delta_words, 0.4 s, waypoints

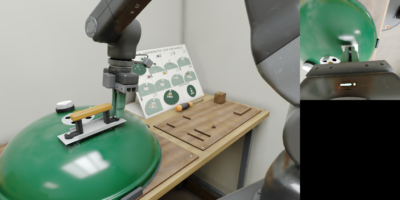R -98 256 568, -12 99 -10, 64 1 -77, 8. Camera 410, -1 36 93, 100 2 0

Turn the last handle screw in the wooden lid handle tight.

R right 1 near 6 cw 42 open 15
